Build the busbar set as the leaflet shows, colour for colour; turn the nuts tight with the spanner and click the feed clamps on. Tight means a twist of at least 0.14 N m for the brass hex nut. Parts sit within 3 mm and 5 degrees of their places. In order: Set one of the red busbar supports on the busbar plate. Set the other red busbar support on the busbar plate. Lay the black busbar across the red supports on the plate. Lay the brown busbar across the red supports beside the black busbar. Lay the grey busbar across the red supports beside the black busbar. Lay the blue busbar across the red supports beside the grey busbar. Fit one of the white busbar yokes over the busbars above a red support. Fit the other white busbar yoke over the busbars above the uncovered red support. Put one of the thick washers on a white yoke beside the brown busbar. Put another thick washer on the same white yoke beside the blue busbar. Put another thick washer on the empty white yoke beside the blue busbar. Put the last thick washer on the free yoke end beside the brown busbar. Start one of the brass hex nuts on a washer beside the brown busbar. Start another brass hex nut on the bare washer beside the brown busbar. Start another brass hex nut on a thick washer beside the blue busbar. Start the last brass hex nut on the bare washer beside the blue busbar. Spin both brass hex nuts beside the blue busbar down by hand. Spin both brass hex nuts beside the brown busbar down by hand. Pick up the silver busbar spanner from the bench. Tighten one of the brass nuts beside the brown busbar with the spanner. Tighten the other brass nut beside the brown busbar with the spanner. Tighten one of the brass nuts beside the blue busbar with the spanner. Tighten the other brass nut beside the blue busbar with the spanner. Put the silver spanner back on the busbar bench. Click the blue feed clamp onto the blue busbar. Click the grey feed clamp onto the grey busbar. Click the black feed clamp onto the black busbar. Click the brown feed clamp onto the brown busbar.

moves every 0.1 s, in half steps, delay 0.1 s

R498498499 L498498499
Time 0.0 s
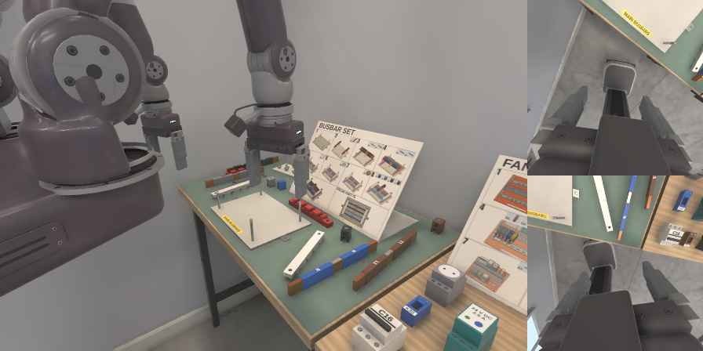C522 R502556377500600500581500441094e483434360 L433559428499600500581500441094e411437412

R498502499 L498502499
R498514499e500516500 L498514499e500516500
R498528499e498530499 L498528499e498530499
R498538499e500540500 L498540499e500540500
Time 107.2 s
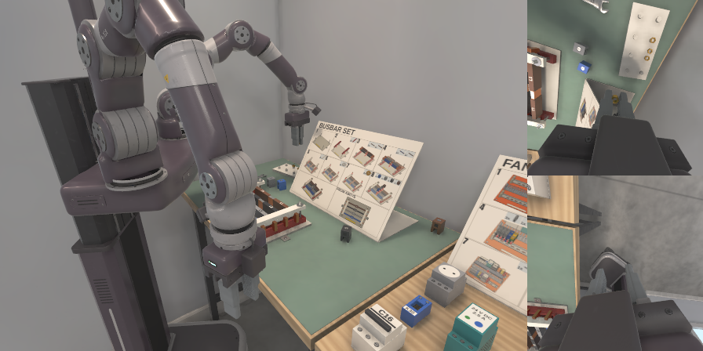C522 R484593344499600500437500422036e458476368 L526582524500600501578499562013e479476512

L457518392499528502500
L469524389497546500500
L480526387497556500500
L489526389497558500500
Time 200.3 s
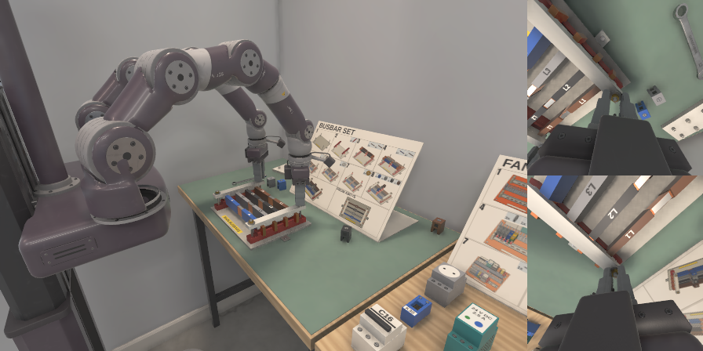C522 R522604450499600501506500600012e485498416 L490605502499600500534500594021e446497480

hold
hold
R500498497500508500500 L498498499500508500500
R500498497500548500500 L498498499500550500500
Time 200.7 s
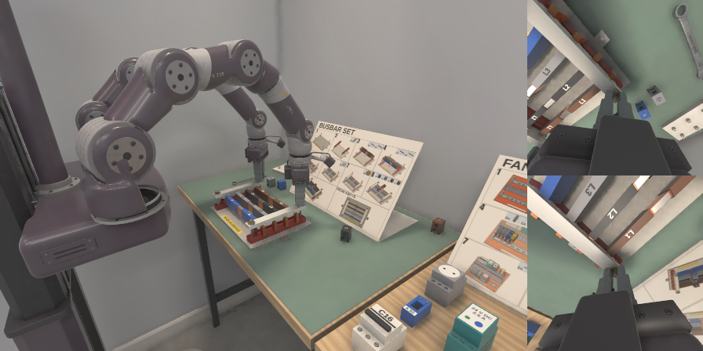C522 R522604450499600501509500600012e485498416 L490605502499600500537500593012e446497481

R500498497500592500500 L498498499503592500500
R500498497500610500500 L498498499503610500500
R500498497500612500500 L498498499502612501500
R500498497500614500500 L498498499502612501500
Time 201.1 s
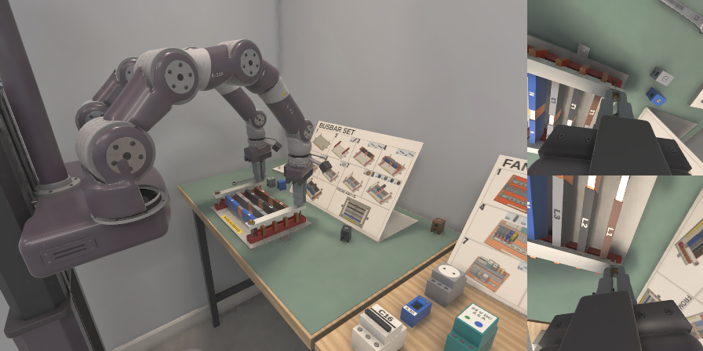C522 R522604450500600501569500573012e485498416 L490605502500600501587500550012e446497480

R500498497500614500500 L498498499502612501500
R500498497502612501500 L498498499503612500500
R500498497502612501500 L498498499503612500500
R500498497500614500500 L498498499502612501500
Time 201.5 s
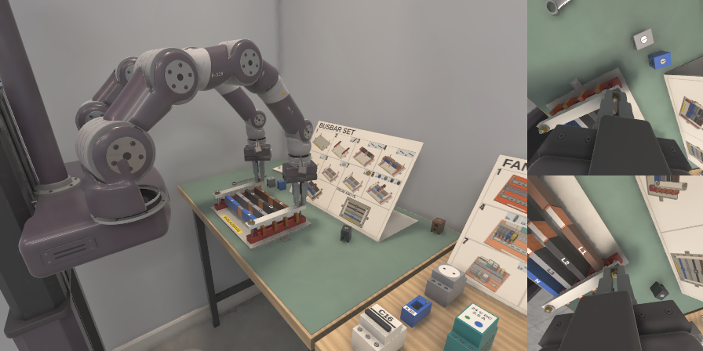C522 R522604450500600501599500484012e484498416 L490605502501600501590499456012e446497480

R500498497500614500500 L498498499502614501500
R500498497502614501500 L498498499503614500500
R500498497502616501500 L498498499503614500500
R500498497502614501500 L498498499503614500500
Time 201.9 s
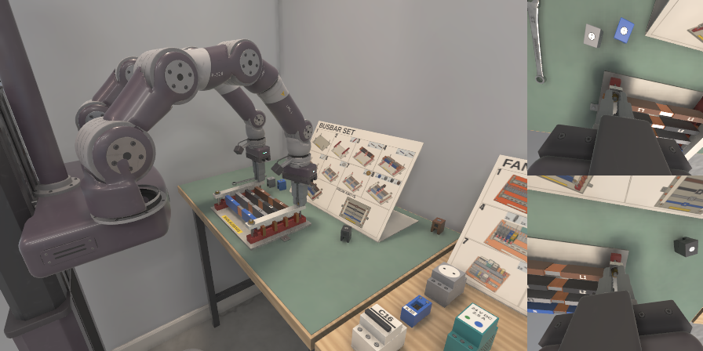C522 R522604450501600500560500420012e484498416 L490605502501600500535499406012e446497481

R500498497502612501500 L498498499504614501500
R500498497502614501500 L498498499504614501500
R500498497502616501500 L498498499503614500500
R498498496502616501500 L498498499503614500500
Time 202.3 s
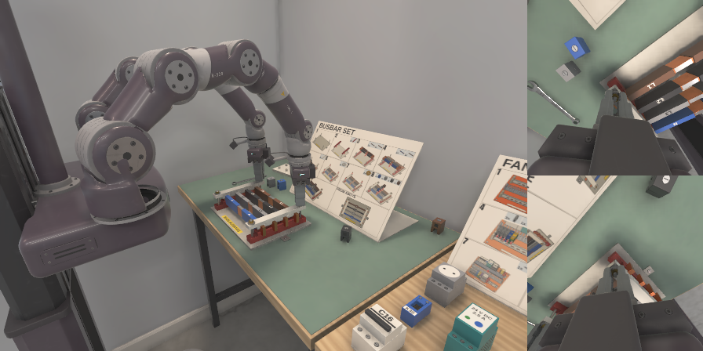C522 R522604450501600500477500403012e484498416 L490605502501600499450500413012e446497481

R498498496502614501500 L497498498503614500500
R498498496502612501500 L497498498503614500500
R498498496500612500500 L497498498503612500500
R498498496500614500500 L498498499503614500500
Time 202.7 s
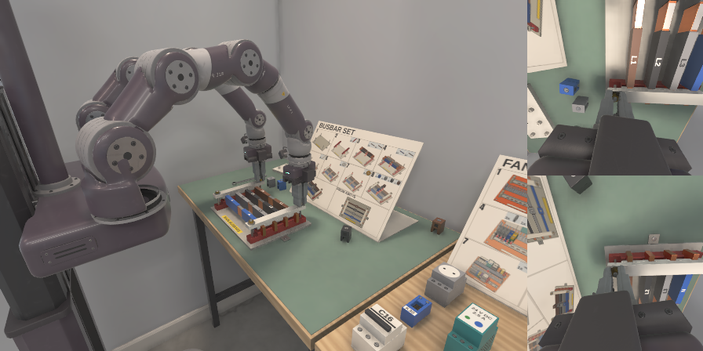C522 R522604450500600500407500464012e484498416 L490605502500600498400500493012e446498481

R500498497502616501500 L498498499503616500500
R500498497502614501500 L498498499503614500500
R500498497500606500500 L498498499503606500500
R500498497500568500500 L498498499503566500500
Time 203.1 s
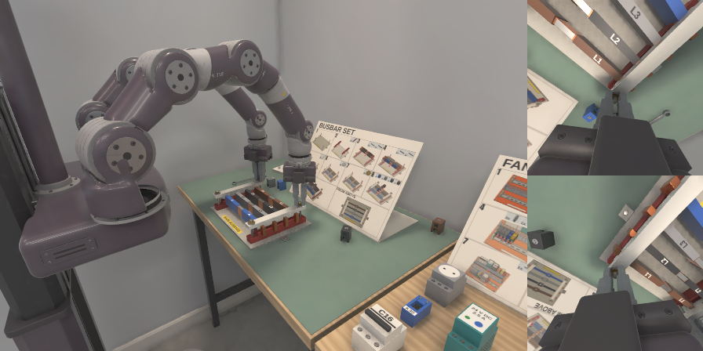C522 R522604450500600500412500547012e485498416 L490605502499600499429500571012e446498481

hold
hold
L498498499500500500500
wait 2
R500498497500500500510 L498498499500500500510
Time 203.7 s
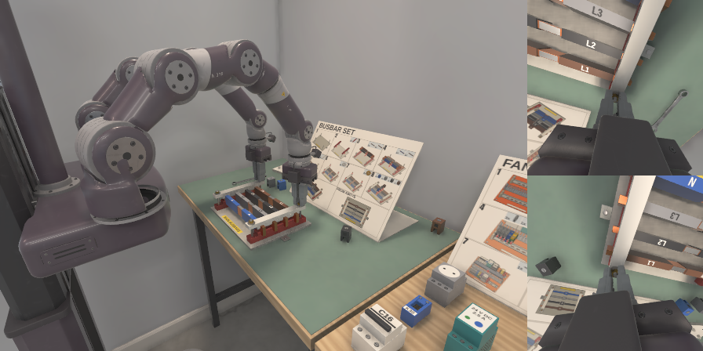C522 R522604450500600500417500556012e485498416 L490605502500600500436500577012e446498481

R500498497500500500509 L498498499500500500509
hold
hold
hold
